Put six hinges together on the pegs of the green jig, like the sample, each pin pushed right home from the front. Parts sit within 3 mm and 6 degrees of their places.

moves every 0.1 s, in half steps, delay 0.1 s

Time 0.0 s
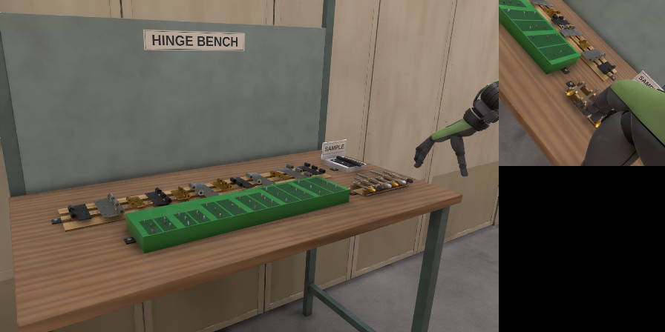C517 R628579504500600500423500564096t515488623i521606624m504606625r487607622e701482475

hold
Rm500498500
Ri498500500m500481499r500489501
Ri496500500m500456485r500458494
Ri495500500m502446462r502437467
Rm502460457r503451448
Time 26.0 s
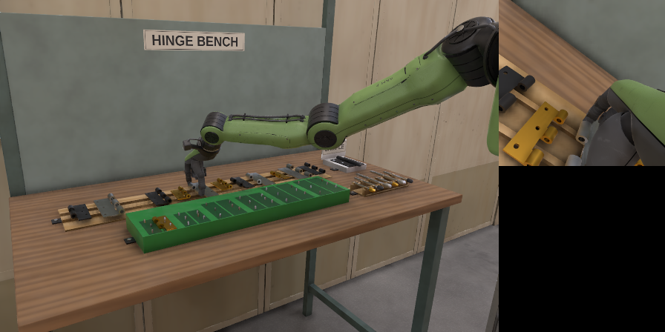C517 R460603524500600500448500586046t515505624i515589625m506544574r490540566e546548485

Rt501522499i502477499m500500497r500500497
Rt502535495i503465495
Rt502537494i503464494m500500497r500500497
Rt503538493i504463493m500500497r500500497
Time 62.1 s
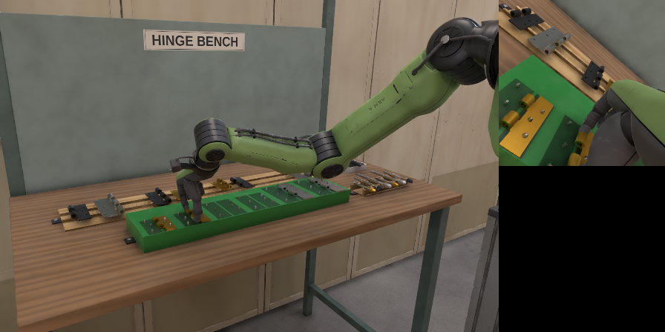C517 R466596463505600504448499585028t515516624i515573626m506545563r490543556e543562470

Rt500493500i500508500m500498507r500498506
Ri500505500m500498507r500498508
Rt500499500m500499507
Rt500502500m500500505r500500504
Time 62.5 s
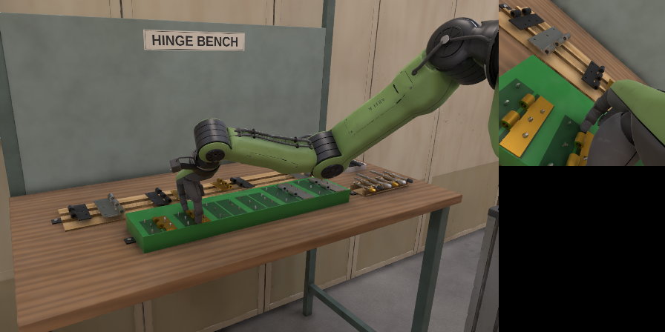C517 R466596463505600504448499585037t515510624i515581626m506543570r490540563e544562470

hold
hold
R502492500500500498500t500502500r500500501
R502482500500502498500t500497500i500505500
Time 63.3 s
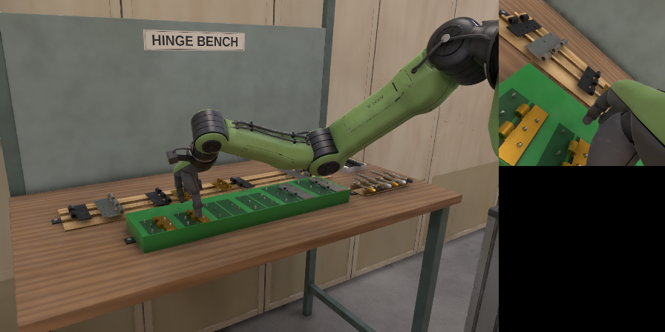C517 R463590464505600505447499585057t515498624i515596626m506543574r490541566e540560470

R444490529500494502500t500499500
R439490534498494502500
R440490538498494502500
R442492539499492504500
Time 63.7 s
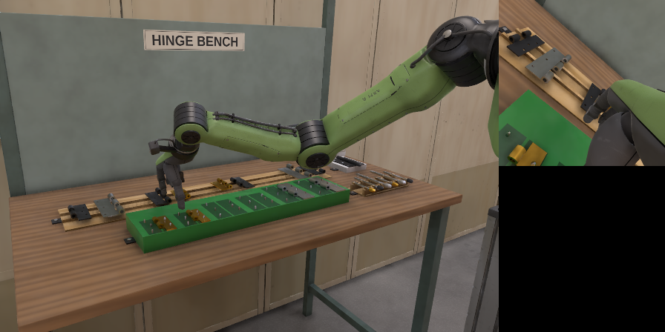C517 R450588471505600504444500583058t515497624i515596626m506543574r490541566e534554467

R446496539499492504500
R450498540497492504500
R454502540497494504500
R463504537499494506500
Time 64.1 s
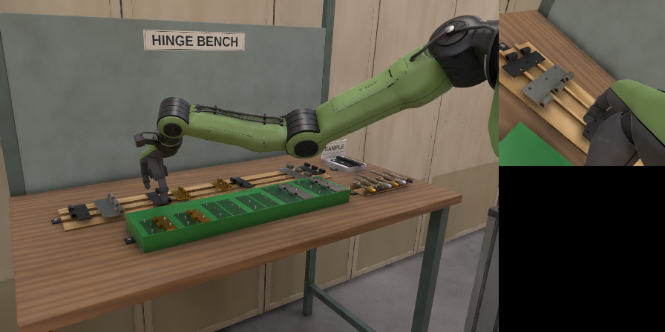C517 R440588479503600502439500580058t515497624i515596626m506543574r490541566e528547465

R479504523499496504500
hold
R498500500
R500500498
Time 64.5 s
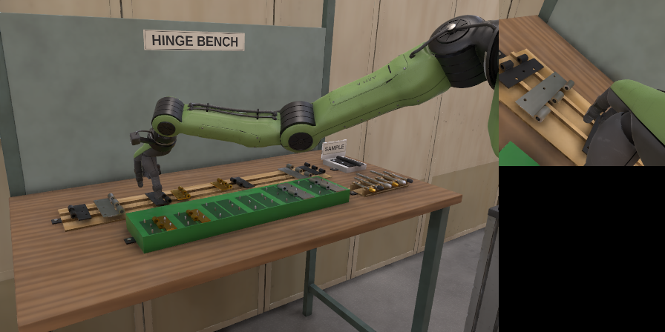C517 R437589482501600502438499578058t515497624i515596626m506543574r490541566e526545465

B500500499
B501500489
B503500471
R501500504 B506500453
B507500442
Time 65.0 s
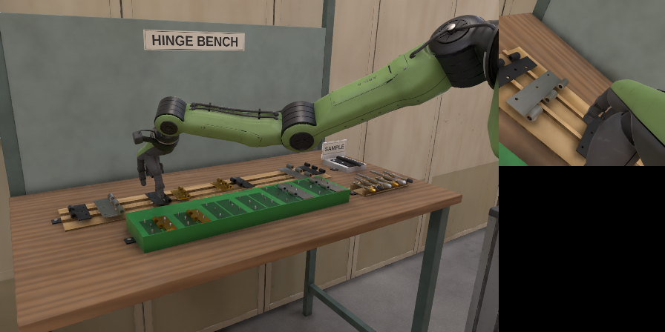C517 R440589491501600502442499581058t515497624i515596626m506543574r490541566e530545471

R499500504 B507500442
B506500452
B504500471
R499498494
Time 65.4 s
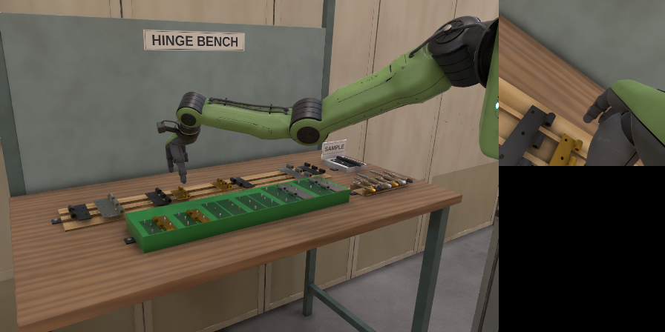C517 R451589518501600502454499589058t515497624i515596626m506543574r490541566e536545484

hold
R501500496
hold
hold
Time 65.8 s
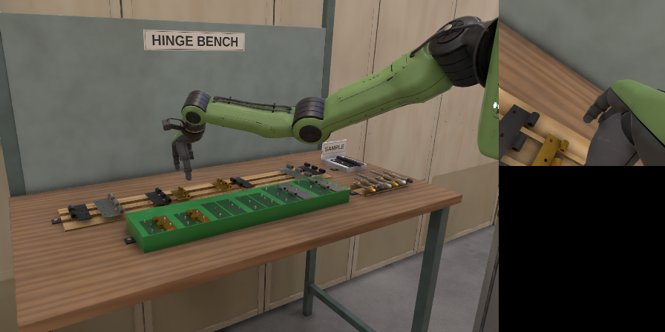C517 R452589519501600502455499589058t515497624i515596626m506543574r490541566e537545484

hold
hold
hold
hold
R502516500
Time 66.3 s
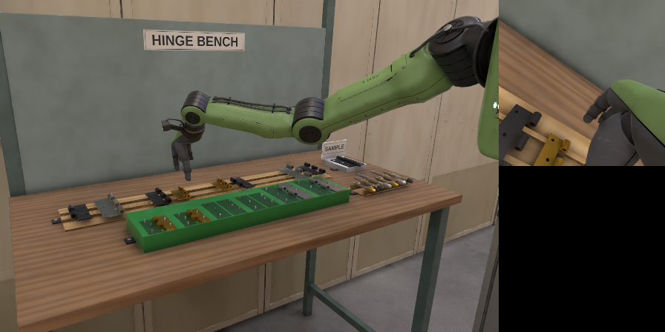C517 R452589518501600502455499589058t515497624i515596626m506543574r490541566e536545484

R504532499500498500500
R504540499
R502536498498498500500
R500532498
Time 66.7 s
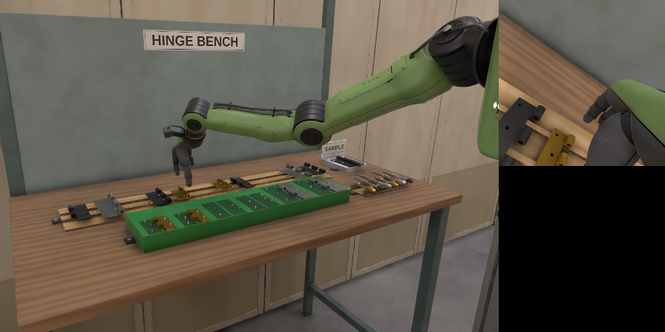C517 R452595518502600502454499589058t515497624i515596626m506543574r490541566e537547483

R500528498
R502526500500500502500
R502522500
R500518500500500502500
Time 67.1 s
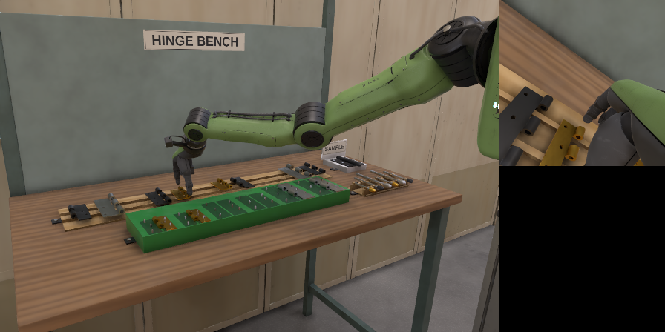C517 R453601518501600501454500589058t515497624i515596626m506543574r490541566e537548482

R500516500
R500510500500500502500
hold
hold
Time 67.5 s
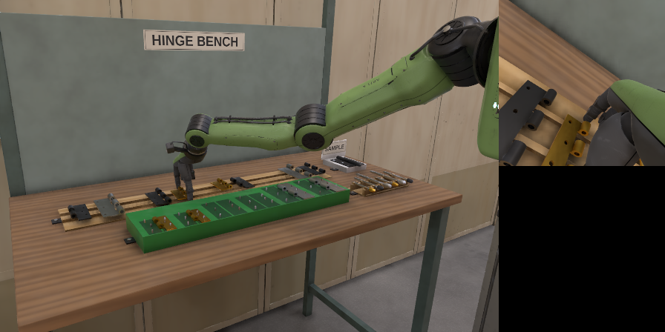C517 R453604518500600500454500589058t515497624i515596626m506543574r490541566e538549482

Rt500505500i500497500
Rt500512500i500489500
Rt500512500i500489500
Rt500512500i500490500
Rt501509501m500500499r500500499
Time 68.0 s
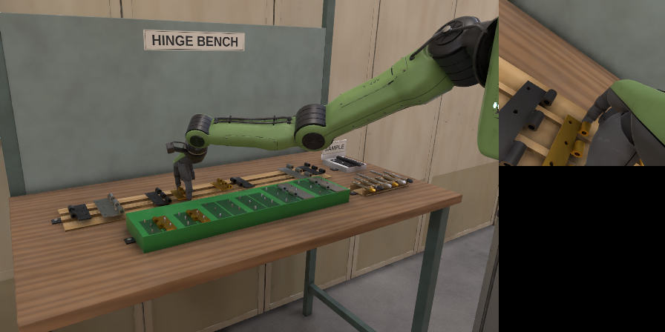C517 R453604518500600500454500589047t515504624i515589625m506543574r490541566e538549482

Rt501520500i501481500m500500497r500500497
Rt502530497i502471498
Rm500500497r500500497
Rt502530496i503471497m500500497r500500497
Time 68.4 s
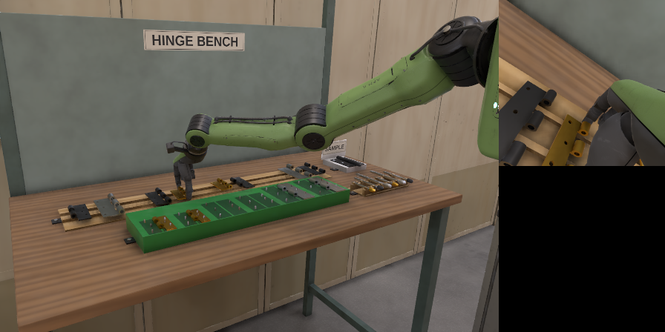C517 R453603518500600500454500589045t515506625i515588626m506543571r490541563e538549482

Rm500500497
Rt501529496i502471497m500500497r500500497
R500498500
R500490500500500498500m500500497r500501497
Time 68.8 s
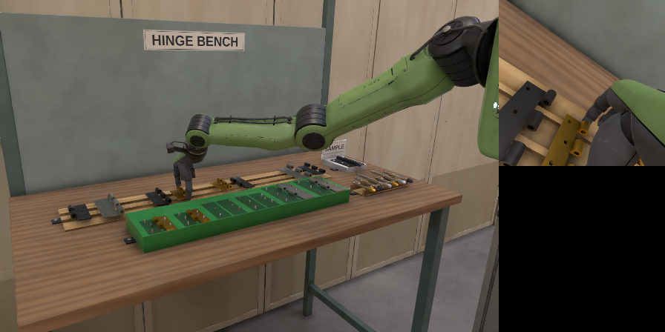C517 R453603518500600500454500589045t515506624i515589626m506543567r490541559e538549482

R500478500
R499466494500502498500
R500460486m500501498r500501498
R503454474500506502500
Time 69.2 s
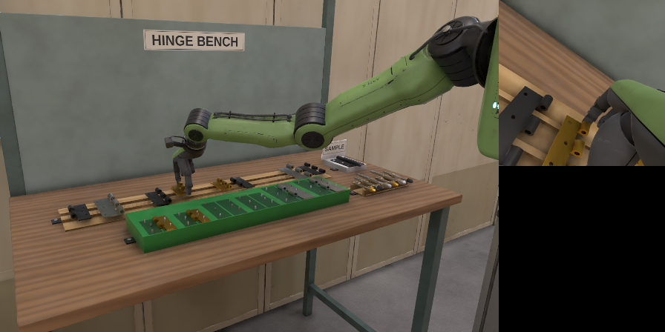C517 R453598517501600501454500589045t515506624i515589626m506544564r490542557e537548482

R509452463499510504500
R517452452499512506500
R524458443499514508500
R530476439497514508500
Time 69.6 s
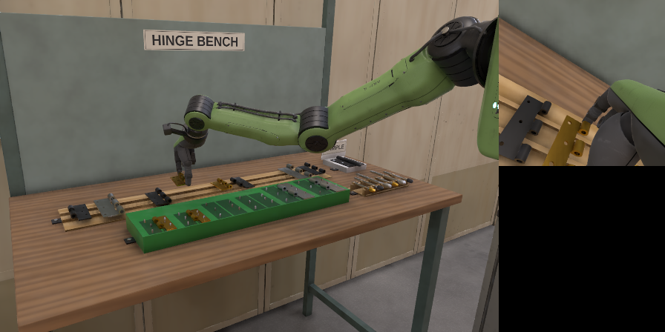C517 R456588508497600501462498592045t515506624i515589626m506544563r490542556e541551484

R534492440497514508500
R536506444495512505500
R535512452495510505500
R522510471
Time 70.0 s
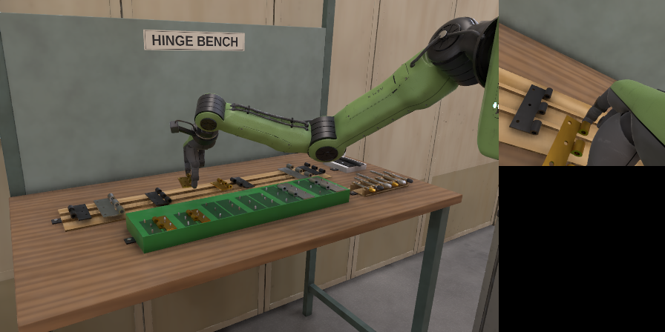C517 R463588497491600499470499596045t514506624i515589626m506544563r490542556e547557484

hold
R500500498498502500500
hold
hold
